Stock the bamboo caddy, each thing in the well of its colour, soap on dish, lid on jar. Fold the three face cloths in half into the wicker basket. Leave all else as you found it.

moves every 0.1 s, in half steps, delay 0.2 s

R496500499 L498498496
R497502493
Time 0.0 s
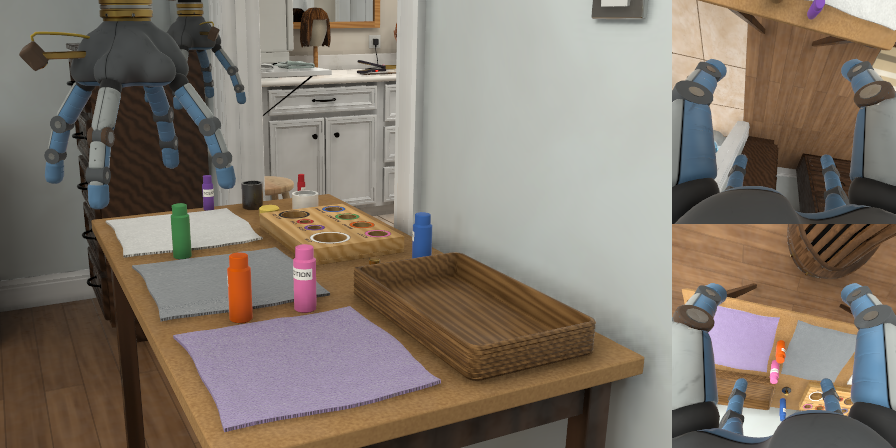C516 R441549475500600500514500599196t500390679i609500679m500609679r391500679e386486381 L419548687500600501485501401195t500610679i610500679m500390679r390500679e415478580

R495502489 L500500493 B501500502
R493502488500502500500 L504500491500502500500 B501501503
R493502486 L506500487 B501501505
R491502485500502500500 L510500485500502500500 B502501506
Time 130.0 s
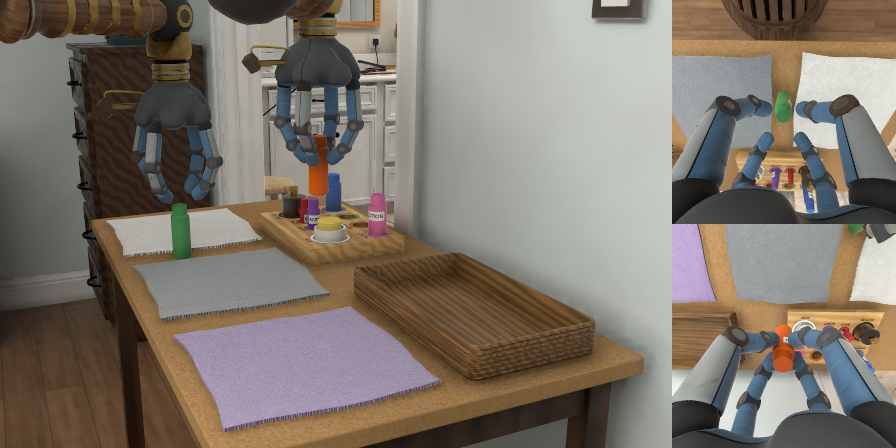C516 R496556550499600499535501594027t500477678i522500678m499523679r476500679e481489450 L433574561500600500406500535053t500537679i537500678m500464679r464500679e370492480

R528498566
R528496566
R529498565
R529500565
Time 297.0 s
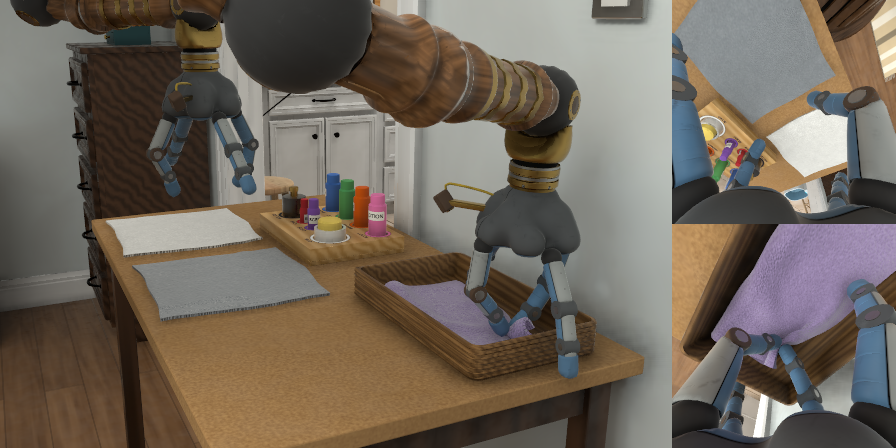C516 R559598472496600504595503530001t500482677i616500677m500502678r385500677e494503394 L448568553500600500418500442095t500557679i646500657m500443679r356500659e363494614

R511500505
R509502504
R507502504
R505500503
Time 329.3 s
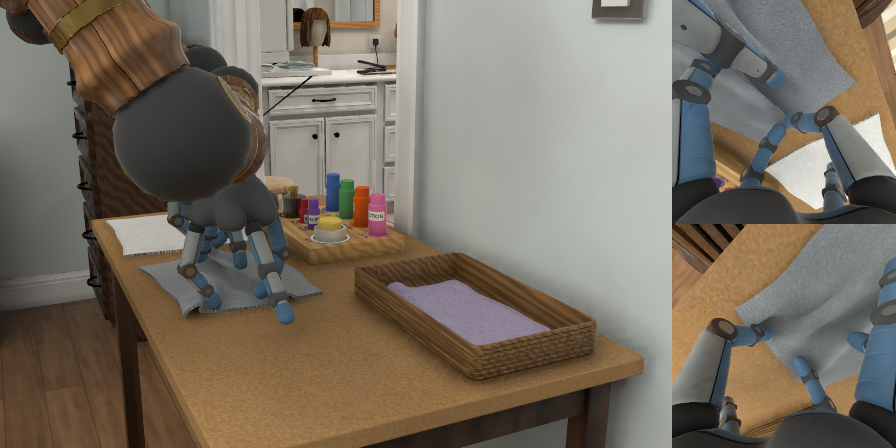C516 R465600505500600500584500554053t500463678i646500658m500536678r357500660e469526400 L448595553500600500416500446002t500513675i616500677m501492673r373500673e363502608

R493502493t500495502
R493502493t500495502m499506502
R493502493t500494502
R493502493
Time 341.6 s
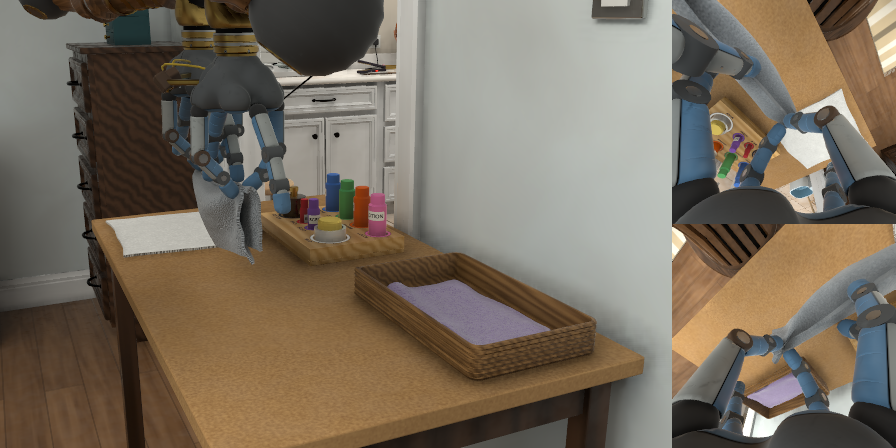C516 R468560506500600500584500554007t500484676i616500677m502510673r384500677e497500407 L448560553500600500416500446002t500513675i616500677m501492673r373500673e365490616

hold
hold
hold
hold
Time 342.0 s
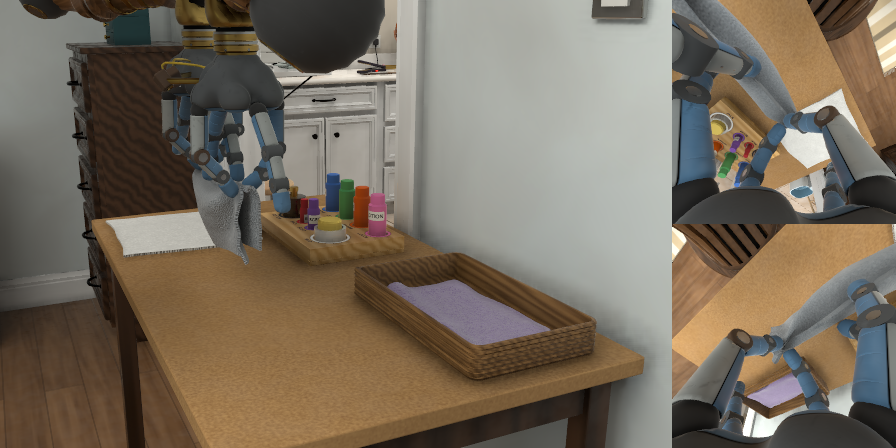C516 R468560506500600500584500554007t500484676i616500677m502510673r384500677e497500407 L448560553500600500416500446002t500513675i616500677m501492673r373500673e365490616

hold
hold
hold
hold
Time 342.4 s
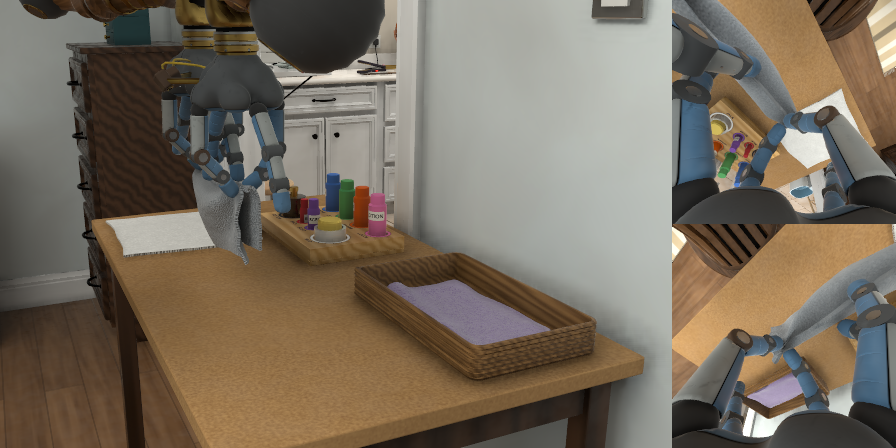C516 R468560506500600500584500554007t500484676i616500677m502510673r384500677e497500407 L448560553500600500416500446002t500513675i616500677m501492673r373500673e365490616

R501498496 L499498494
R503498492 L501498491
R503498488 L504496491
R505498484 L506496487
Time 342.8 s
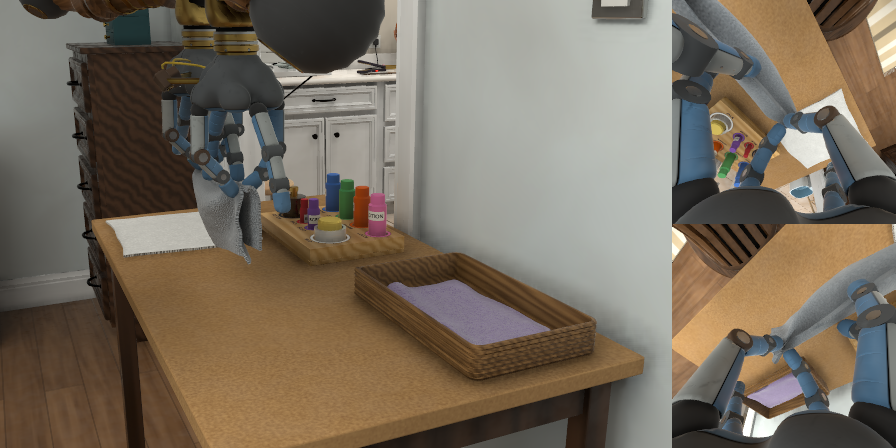C516 R468560506500600500584500554007t500484676i616500677m502510673r384500677e497500406 L448560553500600500416500446002t500513675i616500677m501492673r373500673e366490616

R509496482 L507496483
R510496481 L510496478
R511496476500498500500 L511496476
R514496471 L513496473
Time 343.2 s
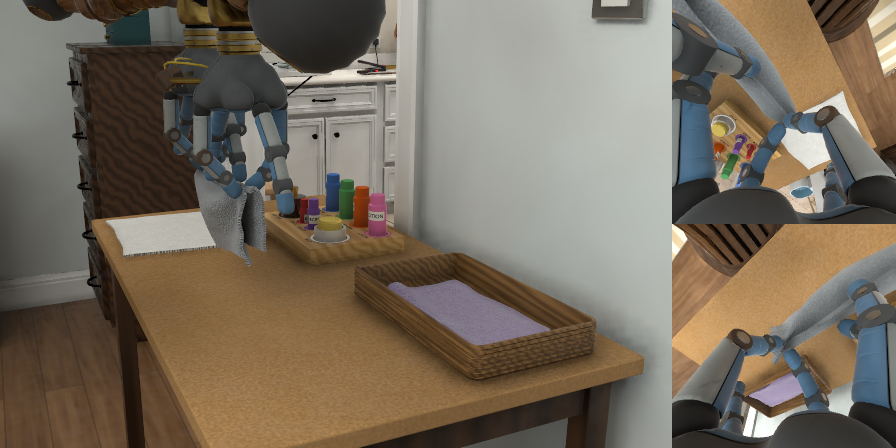C516 R470560503500600500584500554007t500484676i616500677m502510673r384500677e497500402 L450559550500600500416500446002t500513675i616500677m501492673r373500673e369492614

R516494468 L516494468500498500500
R519494464 L517494463
R521494461e504486462 L518494462
R520494458e506482458 L522494459501500498500
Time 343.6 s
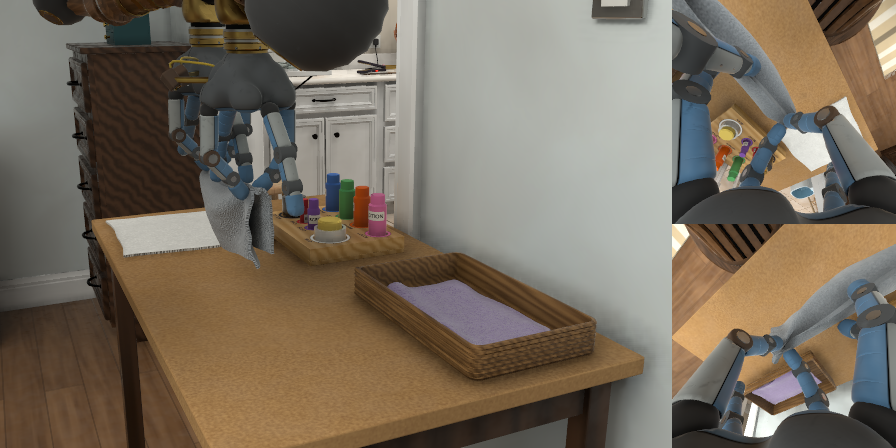C516 R474559497500600500584500555007t500484676i616500677m502510673r384500677e497499395 L453558544499600500416499445002t500513675i616500677m501492673r373500673e376494612

R521494457499498502500e501486455 L523494458
R525492454e497486453 L522494455
R525492454 L523492453500498500500
R525492454 L523492453e551506476
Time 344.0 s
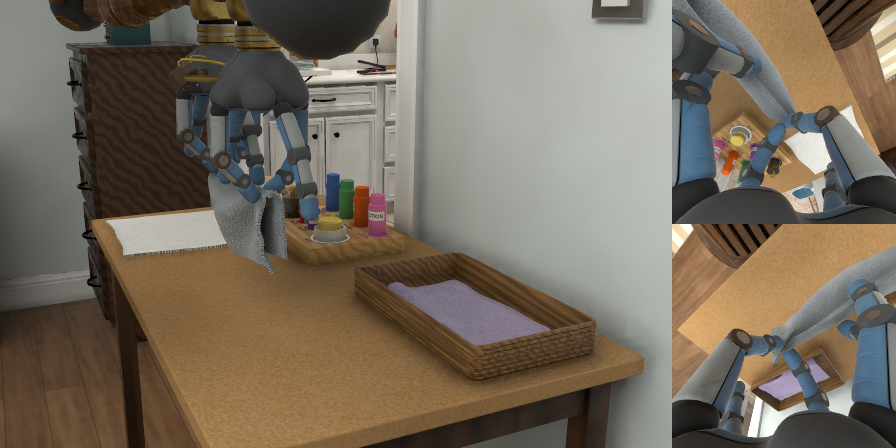C516 R479558488500600500583500555007t500484676i616500677m502510673r384500677e497495384 L458557535500600500416500445002t500513675i616500677m501492673r373500673e386496607

R528492454 L525492454e551504476
R531492453498498499500 L528494454e551506474
R531494456 L530494455e550506471
R533494457 L533494457499498497500e550500471
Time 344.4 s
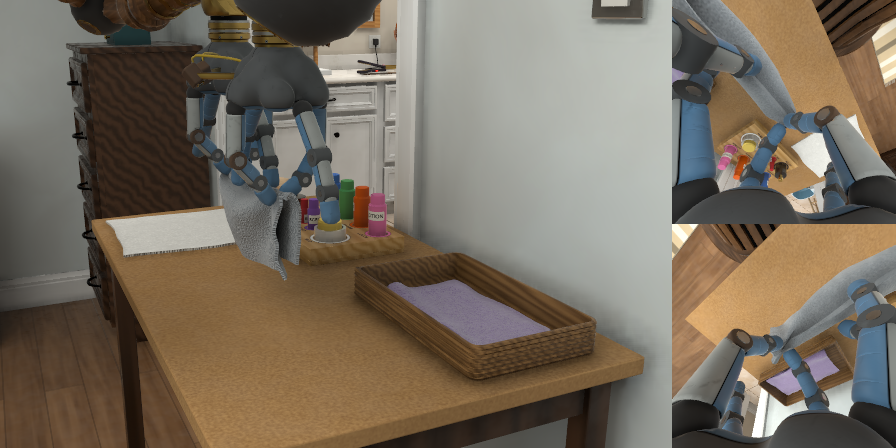C516 R485556478500600500583500555007t500484676i616500677m502510673r384500677e495492373 L464556525499600500417500445002t500513675i616500677m501492673r373500673e398498601

R536494459500500500500 L534494460e556482480
R537494462500498500500 L536496464e562466486
R540496464 L537496465500498500500e558474481
R541496467 L541496467e549488472
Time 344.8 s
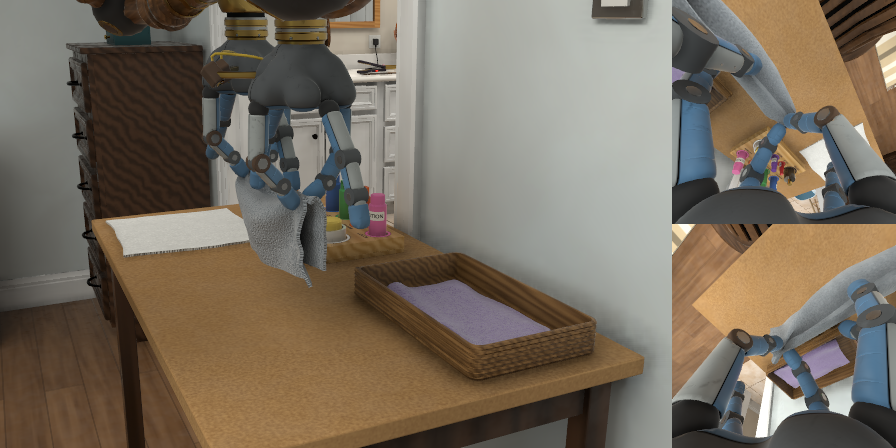C516 R493555469500600500583500556007t500484676i616500677m502510673r384500677e493488364 L472555516500600500417500444002t500513675i616500677m501492673r373500673e411495597

R542496468 L542496468e541494470
R545496472 L543496471e540492471
R545496475 L544496474
R546498477 L546498477
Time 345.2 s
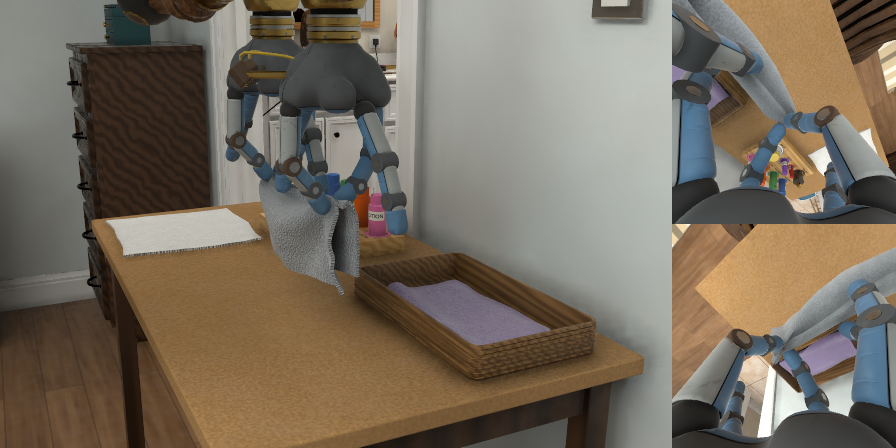C516 R503555461500600500582501557007t500484676i616500677m502510673r384500677e492484357 L482555508499600500418500443002t500513675i616500677m501492673r373500673e421492590

R548496479 L546498480
R548498481501500498500 L545498482
R549498484 L549498484
R550498490e512482503 L550498490e533484476
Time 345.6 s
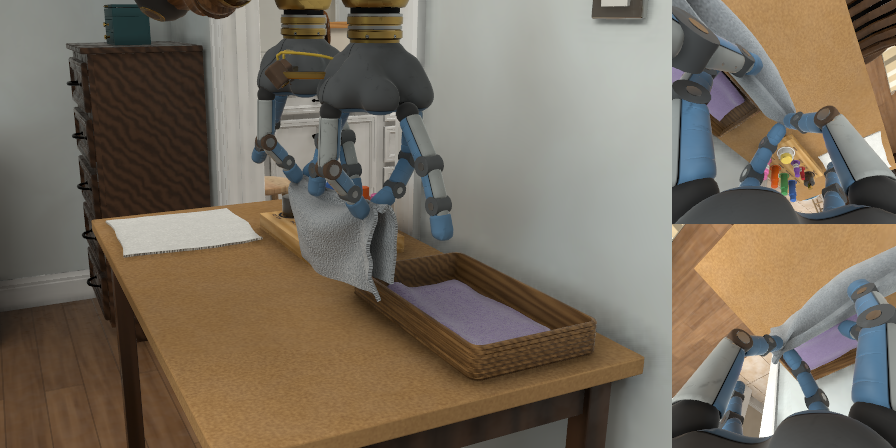C516 R514554456499600500582501557007t500484676i616500677m502510673r384500677e492481354 L493554503499600501418499443002t500513675i616500677m501492673r373500673e429490583

R552498494 L551498495e531482478
R552498501 L550500500e527484477
R551498502 L550500504e523486479
R552498508 L549498508e522484481
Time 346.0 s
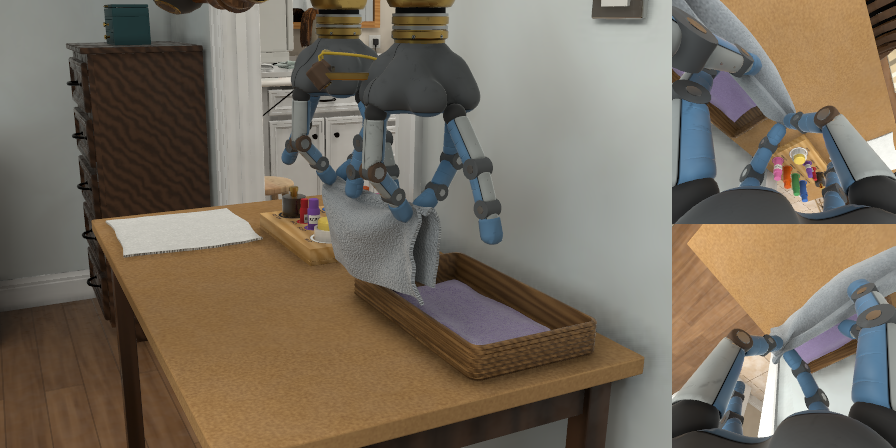C516 R526555454500600500582500557007t500484676i616500677m502510673r384500677e494478356 L505554501499600501418499443002t500513675i616500677m501492673r373500673e436487577

R551498514 L549500513e522486481
R548498517 L550500518e520484484
R546500521 L548500522
R547500523 L547498523
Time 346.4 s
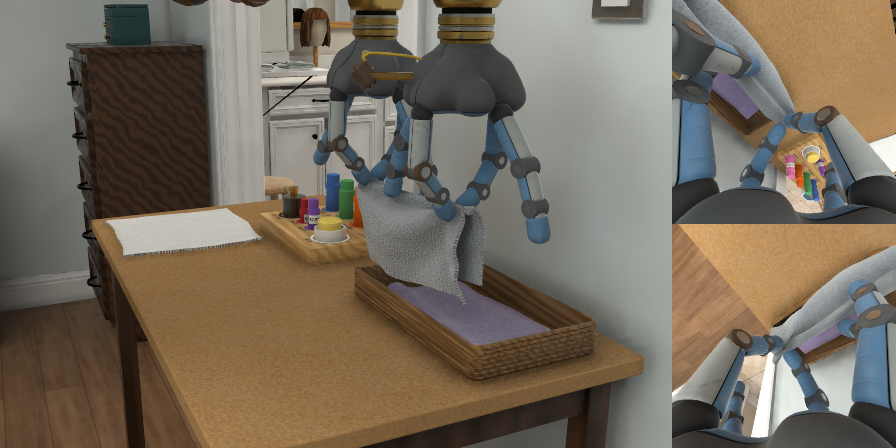C516 R538555456499600500582500557007t500484676i616500677m502510673r384500677e498476361 L517555502499600500418499443002t500513675i616500677m501492673r373500673e441484573

R547500523 L547500523499500497500
R547498523 L547500523
R545500522 L544500524
R545500522e523490546 L545500522
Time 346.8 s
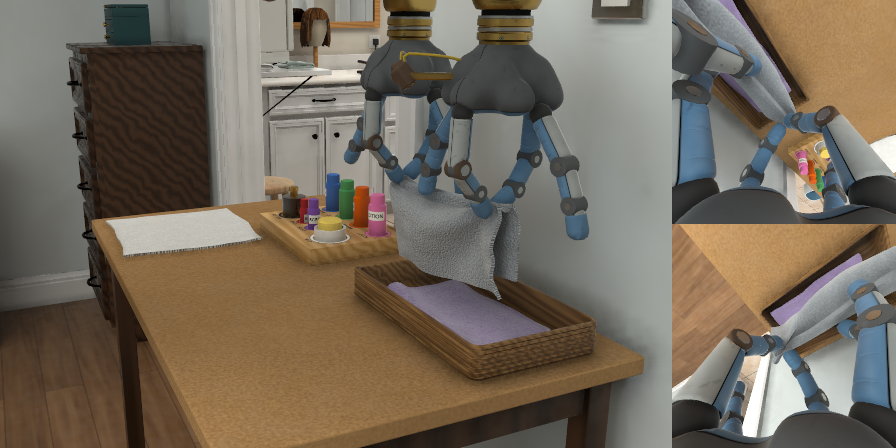C516 R549555461499600500582501557007t500484676i616500677m502510673r384500677e503475369 L528555507499600500418499443002t500513675i616500677m501492673r373500673e445481570

R544500524e523488546 L544500524
R542502523e520492546 L541502522
R540504519 L539504521
R538504518 L537506520
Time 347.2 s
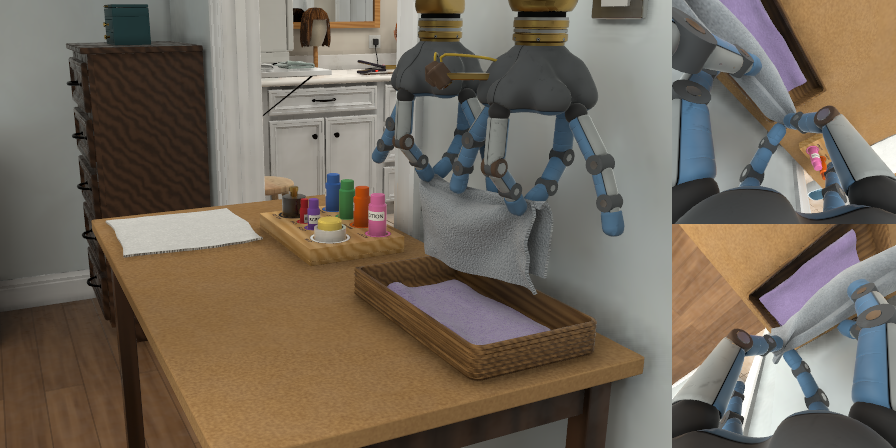C516 R560556466499600500582501557007t500484676i616500677m502510673r384500677e507473378 L539556512499600500418499443002t500513675i616500677m501492673r373500673e449478565

R534508517 L534508517
R528512516 L528512516
R523516513 L522516514
R517518511 L515520510
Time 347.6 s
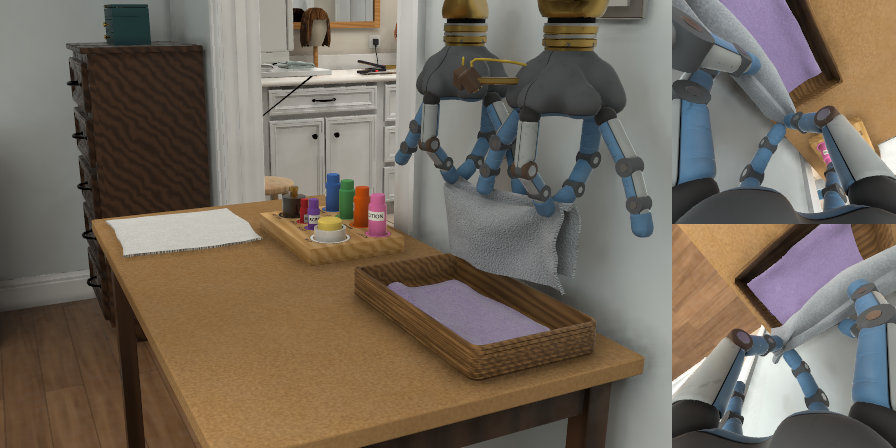C516 R569558470499600500582501557007t500484676i616500677m502510673r384500677e509473386 L547558516499600500418499443002t500513675i616500677m501492673r373500673e453476559

R510518507 L510520507
R507516504 L505518503
R503514502 L502514504
R501512503 L498510503
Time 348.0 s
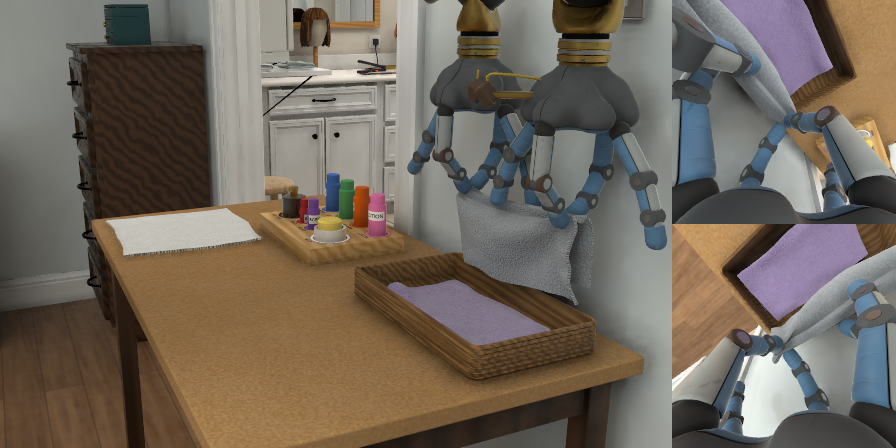C516 R573563472499600500582500557007t500484676i616500677m502510673r384500677e509475390 L551563518500600500418499443002t500513675i616500677m501492673r373500673e454476555

R496508502 L497508501
R497504501e504494512 L497504501
Re504494512 L497500501
hold
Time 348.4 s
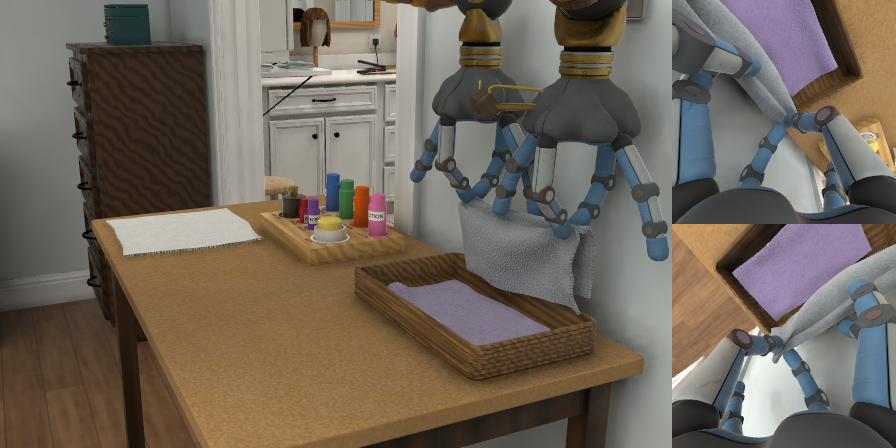C516 R573566472500600500582500557007t500484676i616500677m502510673r384500677e509475391 L552566518500600500418500443002t500513675i616500677m501492673r373500673e454477553

hold
hold
hold
hold
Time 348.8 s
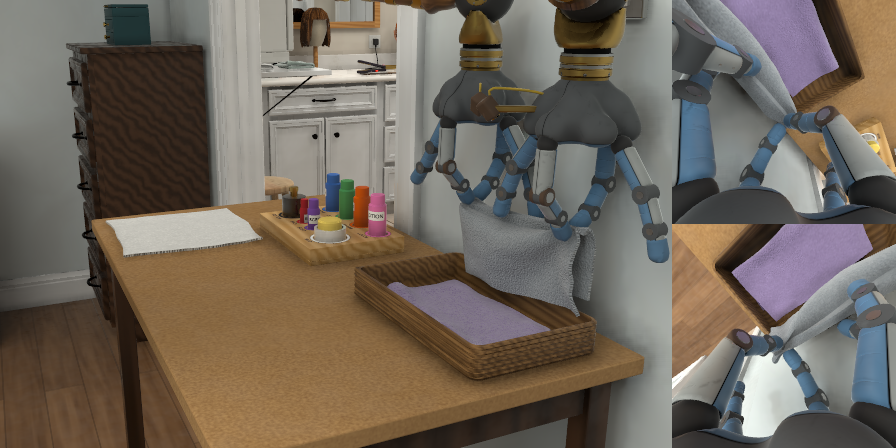C516 R574566472500600500582500557007t500484676i616500677m502510673r384500677e509475391 L552566518500600500418500443002t500513675i616500677m501492673r373500673e454477553

R493496503 L492496504
hold
hold
hold
